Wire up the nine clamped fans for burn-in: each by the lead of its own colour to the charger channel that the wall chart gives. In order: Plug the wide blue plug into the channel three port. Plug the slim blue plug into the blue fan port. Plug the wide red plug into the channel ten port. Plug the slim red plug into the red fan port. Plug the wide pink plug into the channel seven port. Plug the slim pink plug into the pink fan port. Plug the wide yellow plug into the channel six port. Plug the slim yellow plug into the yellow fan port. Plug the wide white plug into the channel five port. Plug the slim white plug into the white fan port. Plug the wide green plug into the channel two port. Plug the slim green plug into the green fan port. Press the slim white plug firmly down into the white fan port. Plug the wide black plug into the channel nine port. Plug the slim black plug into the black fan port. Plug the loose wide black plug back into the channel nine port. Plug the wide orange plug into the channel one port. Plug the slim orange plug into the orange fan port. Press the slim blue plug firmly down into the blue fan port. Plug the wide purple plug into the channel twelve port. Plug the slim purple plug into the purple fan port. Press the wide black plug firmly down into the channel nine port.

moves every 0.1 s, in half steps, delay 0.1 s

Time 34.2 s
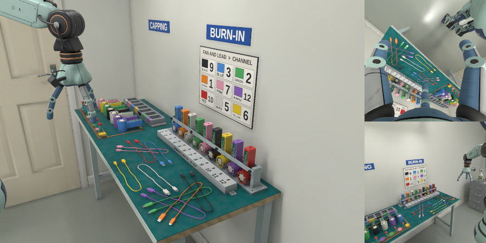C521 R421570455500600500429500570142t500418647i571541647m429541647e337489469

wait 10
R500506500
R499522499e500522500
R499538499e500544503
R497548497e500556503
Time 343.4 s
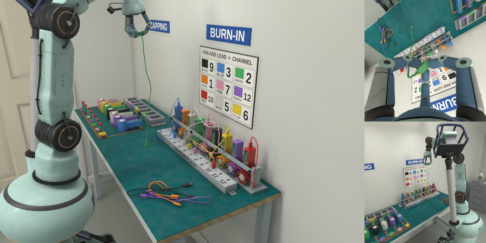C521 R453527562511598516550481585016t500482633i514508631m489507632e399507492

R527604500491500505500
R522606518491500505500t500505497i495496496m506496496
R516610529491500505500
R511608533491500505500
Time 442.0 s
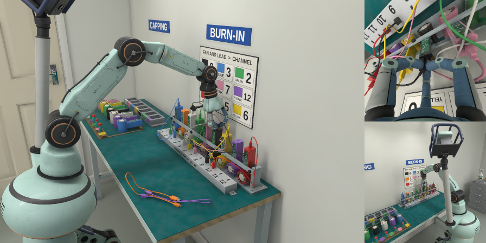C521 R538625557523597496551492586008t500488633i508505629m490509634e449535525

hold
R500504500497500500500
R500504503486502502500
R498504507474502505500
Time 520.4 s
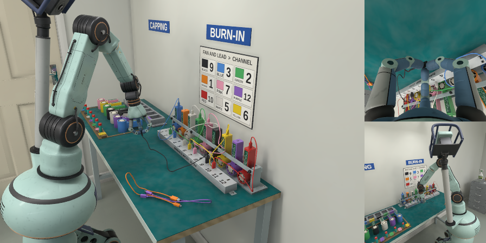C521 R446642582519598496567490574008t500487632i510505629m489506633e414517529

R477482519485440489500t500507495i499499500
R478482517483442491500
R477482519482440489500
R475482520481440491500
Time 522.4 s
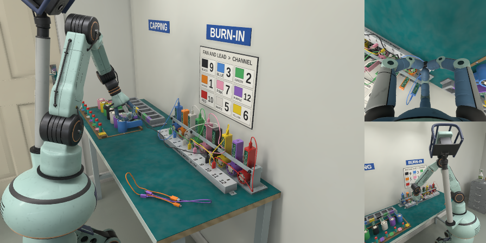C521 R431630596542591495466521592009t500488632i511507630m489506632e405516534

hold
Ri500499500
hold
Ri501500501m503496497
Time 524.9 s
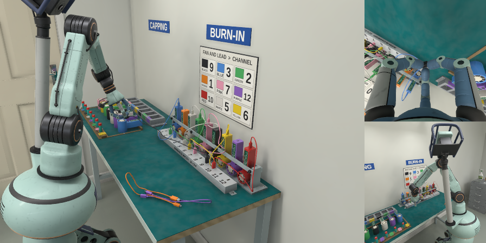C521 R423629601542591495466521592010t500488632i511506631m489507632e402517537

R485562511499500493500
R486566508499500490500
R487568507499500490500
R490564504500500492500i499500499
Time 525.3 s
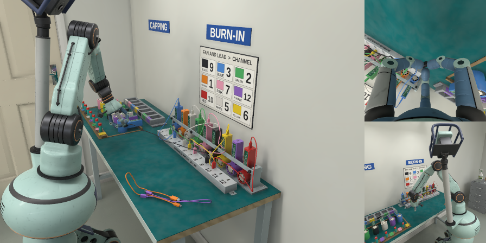C521 R421643602547588494467524591010t500488632i511506631m489507632e401523547

R494540503500500494500
hold
R500500500
hold
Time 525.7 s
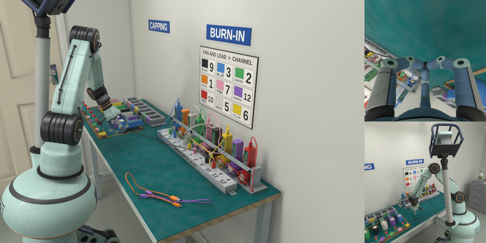C521 R420650603550587493469525592009t500488632i511506630m489507632e399528554

hold
hold
hold
hold
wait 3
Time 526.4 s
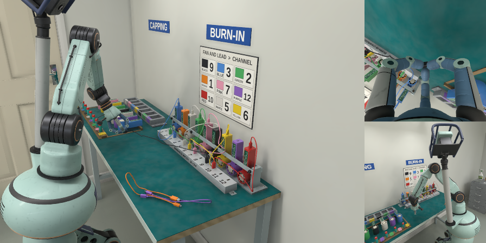C521 R420650603549587493468525591009t500488632i511506630m489507632e399528554

hold
hold
hold
hold
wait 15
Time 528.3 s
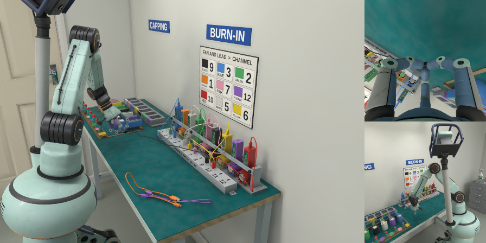C521 R420650603549587493468525591009t500488632i511506630m489506632e399528554

hold
hold
hold
hold
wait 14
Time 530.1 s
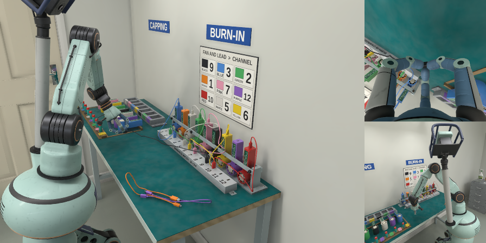C521 R420650603549587493468525591009t500488632i511506630m489506632e399528554

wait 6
R509506495501502504500
R519510488504506510500t500503498m503497499
R532516482509514519500
R539522475510522529500
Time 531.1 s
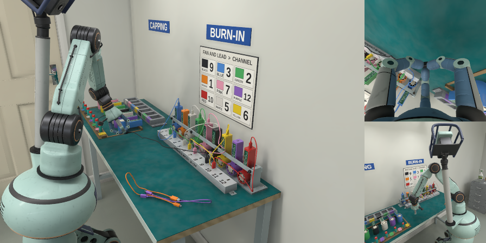C521 R422651602546588494469523592009t500488632i511506630m489507632e401527553

R548528469510528537500m504497497
R552528468510530540500i499499500m505496496
R549526471510526534500m504496496
R541522476506520524500t500501499i501500500m504497496
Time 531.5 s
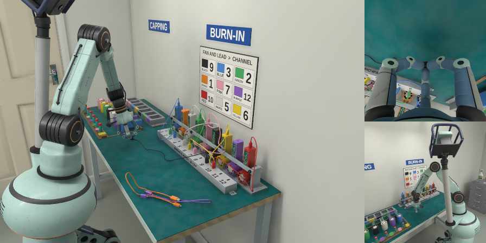C521 R431657596521597494484510598008t500489631i510506630m489507633e412526548

R528516483502510511500
R519512488501502504500
R509506492
R503502497m502496498
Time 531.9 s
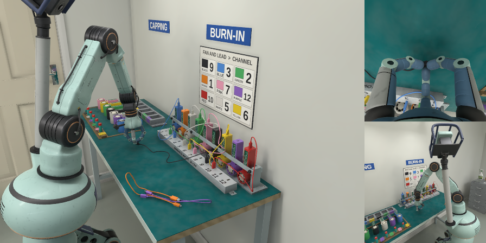C521 R437661592509599496492505600009t500488632i511506630m490507632e418527546

hold
hold
R500506503483504511500
R500512506466508523500
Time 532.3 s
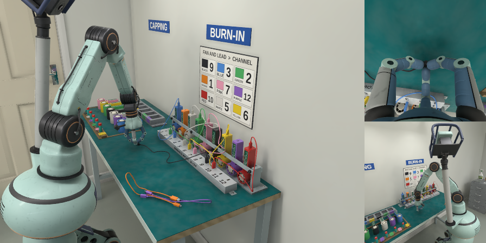C521 R437661591509599496492505600009t500488632i511506630m491507632e419527546

R498518507462508527500t500503499i499500501m502496498
R495518507465506524500t500503498i498499500m502495497
R496516504477504516500t500502499i500500501m501496498
R499514501m501497499
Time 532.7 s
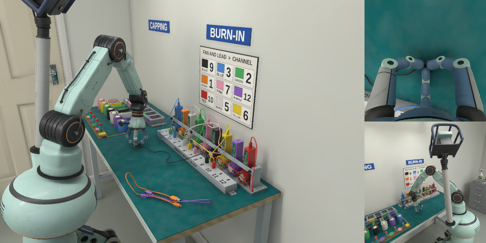C521 R437664592492595471494529596008t500488632i511506630m491507632e424538556

R501508499t500501500i501500500m501499500
Rt500499500i501501500m499501500
Rt500497500i503502500m497502500
Rt500495500i505503500m495503500
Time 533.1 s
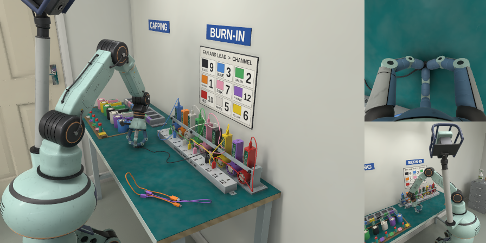C521 R436666592489594467494532594009t500487632i511506630m490507632e425541559

Rt500494500i507504501m494503500
Rt500496500i506504502
Ri503502502m497501501
Ri500500501
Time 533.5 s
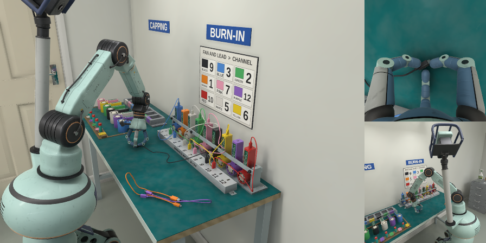C521 R436666592489594467494532595021t500482632i516509631m485510632e425541559

hold
R500498500
R500492500
R500486500503500500500
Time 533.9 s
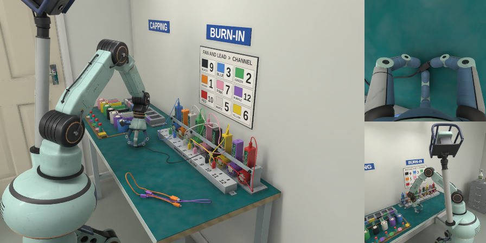C521 R436666592489594467494532595024t500480632i517510632m483510633e425541559

R506480500512500495500
R513478502523502490500
R513478502530502486500
R511478500532500484500
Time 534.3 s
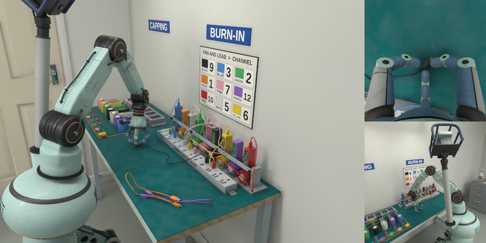C521 R438662592492597476496524597024t500480632i517510632m483510633e424536554

R510478502529500487500
R510482502523500490500
hold
hold
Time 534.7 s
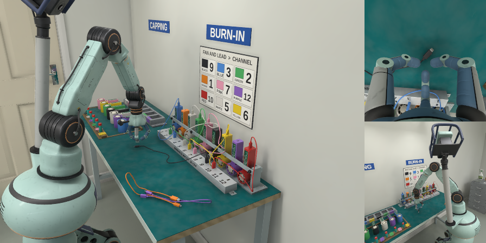C521 R440658593502600497497503600024t500480632i517510632m483510633e421527544

R501500501500500500500
hold
R499498499500498500500
R494500500500492500500
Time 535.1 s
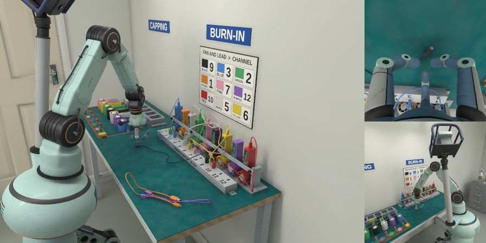C521 R441658593503600498497502600024t500480632i517510632m483510633e421527544

R492502500500482500500
R489506500500472500500
R489510500500464500500
R493512498500462500500
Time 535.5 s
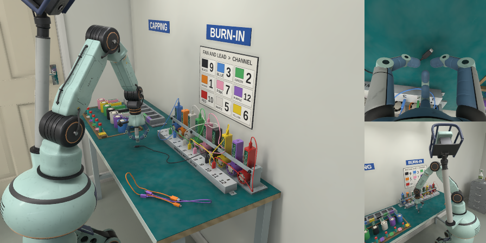C521 R439658593503600499484502599024t500480632i517510632m483510633e420527544

R496514498500466500500
R497518500500478500500
R499522501500488500500
R500524500
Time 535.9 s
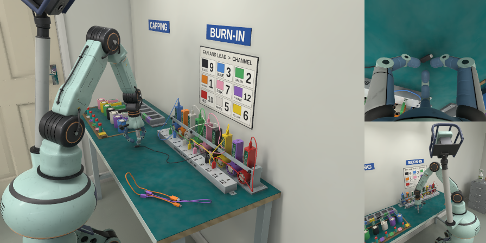C521 R438661593503600499461502592024t500480632i517510632m483510633e420528546

R501524499
R500520500
R500514500
R500508500
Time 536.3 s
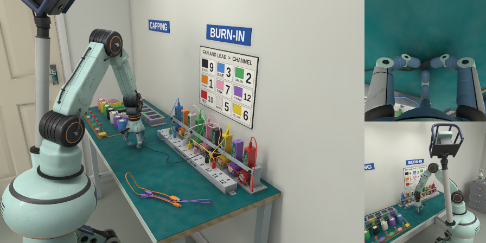C521 R438666593503600499460502591024t500480632i517510632m483510633e422531549

hold
Ri500500501
hold
hold
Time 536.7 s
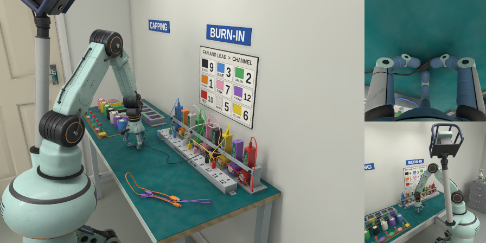C521 R438667593503600499460502591024t500480632i517510632m483510633e422531549

R500504500t500505500i501500501m504497500
R500506500
Rm505497500
Rt500498500m505497499
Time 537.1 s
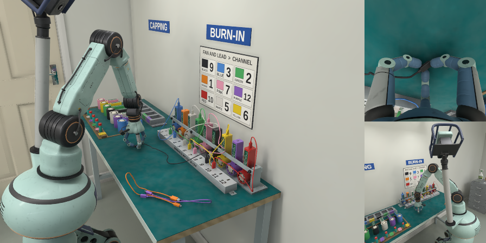C521 R438667593503600499460502591020t500484632i517510631m486508633e422531549

Rt500499500m501499499
Rt500502498i498499499m502498497
Rt500506497i495497498m504497496
Rm505497497
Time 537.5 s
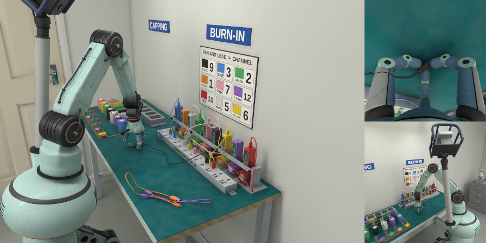C521 R438668593503600499460502591018t500483632i518510631m488507632e422531549

R501494499t500504498
R501486499
R500476500t500502499i497498499m503497498
R500468500i498499499m502498498
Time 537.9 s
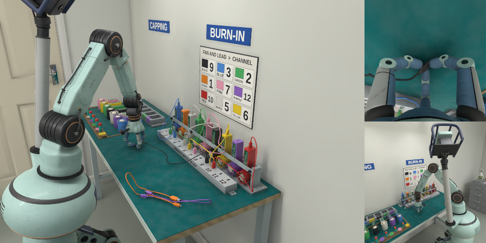C521 R438667593503600499460502591015t500485631i516509631m489507632e422530548

R500466500
R501468501
R501482501m502497498
R500494500
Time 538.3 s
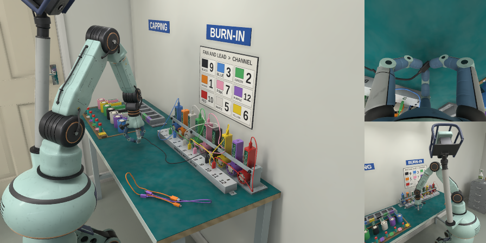C521 R438659593504600500460502591015t500485632i516509631m489507632e420527544

hold
hold
R500480500500502500500m503497498
R500456500499504499500i497498498
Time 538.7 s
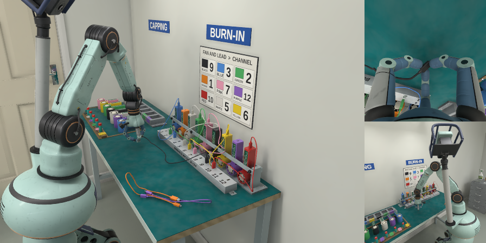C521 R438658593503600499460502592015t500485632i516509631m489507632e419526544

R500428500499508496500
R503410497497514494500
R513396488496518496500t500503499m503496498
R525394474495522494500t500503498i496498497m504496497
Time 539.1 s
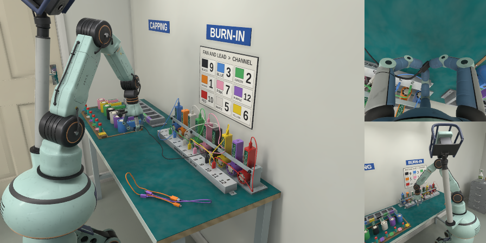C521 R438641592507600498467504594015t500485632i516509631m489507632e415520535

R546404452495526491500t500504498i495497497m505495497
R562426435496528490500m505495496
R573442422495528488500i495497497
R576456417495530488500m505496496
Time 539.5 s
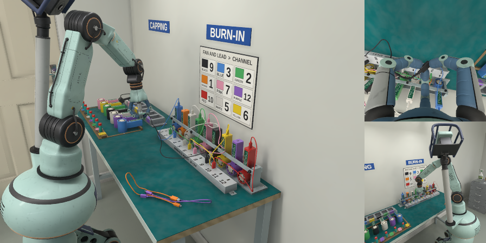C521 R449622581512599494486508599015t500485632i516508631m489506632e411513521

R579460414495532488500
R580460416495532486500
R588462422496532484500
R596468430496532484500
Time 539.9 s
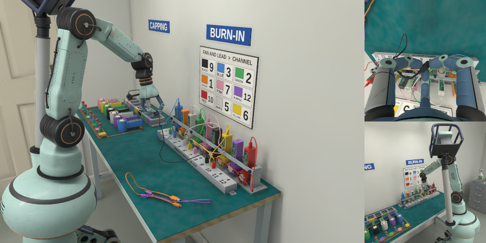C521 R464614565517598489507510599014t500485632i516508631m489506632e408510511

R605478449496530484500
R618486465496530484500
R624496481499528484500
R625502494499526484500
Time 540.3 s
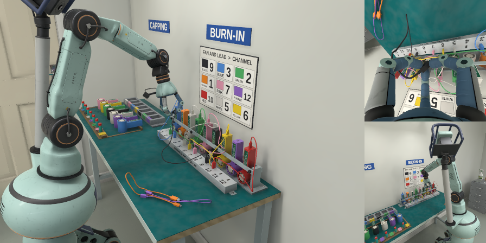C521 R490608552525595482534509594014t500485632i516508631m489506632e412511512

R624504502499524484500
R624508505501522486500
R624516505501518486500
R619528505500516489500
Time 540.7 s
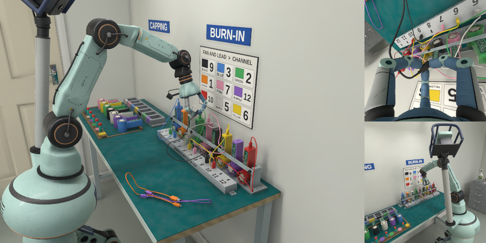C521 R516609552530593477550505586014t500485632i516508631m489506632e427519521

R599544507500510492500
R569556507
R538554506i494497496m504495497
R521546505
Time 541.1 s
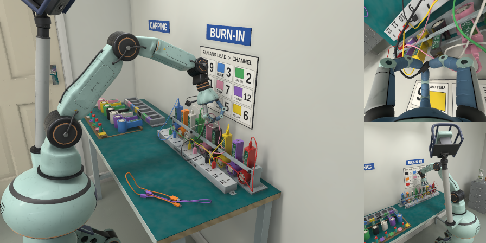C521 R535618553532592475556503583014t500485632i515508631m489506632e443531527

R508526503t500503499i496498497m503496498
R501510501501500499500t500502499i497498497m502497498
hold
R500500500
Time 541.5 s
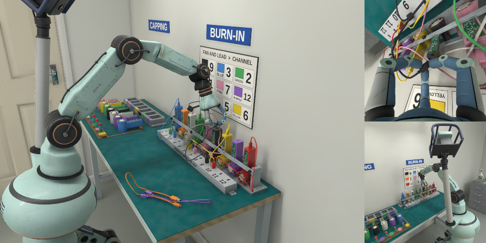C521 R536623554533591476556502583015t500485632i515508631m488506632e446534529

hold
hold
R500506497506498500500
R503512494511496503500
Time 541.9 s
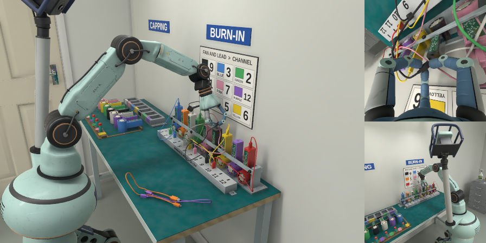C521 R536623554533592476555502583015t500485632i515508630m488506632e446534529

R507512493514498506500
R512510492515500508500
R517508495515500508500
R521506497515500508500
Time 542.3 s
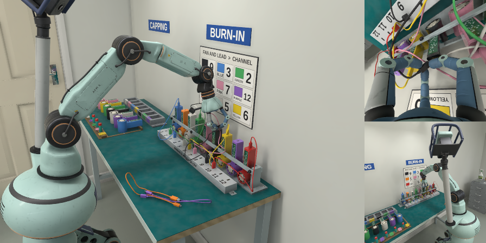C521 R538625553529595487554495584015t500485632i515508630m488506632e447534526

R523504501514500509500
R524502502512500508500
R524504502511498506500t500503498i498499499
R523504498508500503500
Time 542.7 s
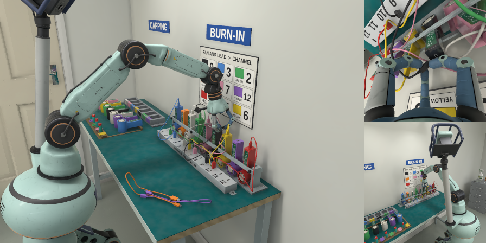C521 R542626553523597495555491583015t500485632i515508630m488506632e452538524

R520504498
R514506498t500504498i497499499m506498496
R510506496
R504502496499500499500
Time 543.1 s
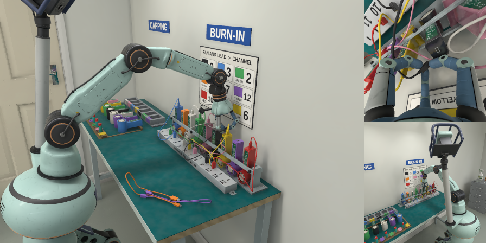C521 R547627553522598499555489583015t500485632i515509631m489507632e455541524

R496492498489500494500
R484482504479500489500
R475476512472500485500
R474476516470500482500
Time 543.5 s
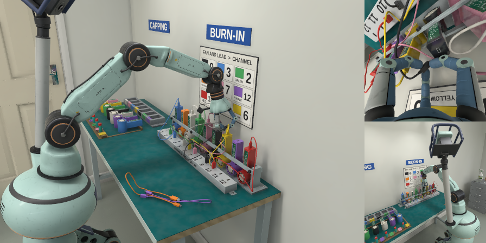C521 R545625553527596489555494584014t500486631i515509631m489507631e453540525

R481484512478500488500
R494494505490500495500t500504498i495497497m506496496
Rt500503498i496498498m505496497
hold
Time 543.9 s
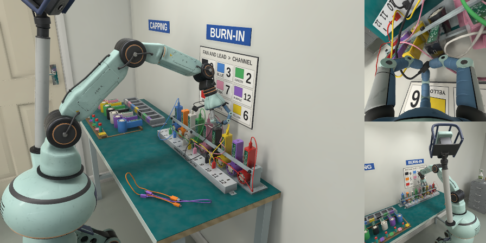C521 R542622554534591477554501584014t500486631i515509631m489507631e449537529

R497500500t500503499
R489504502
R479506506499500499500
R477508508497500497500
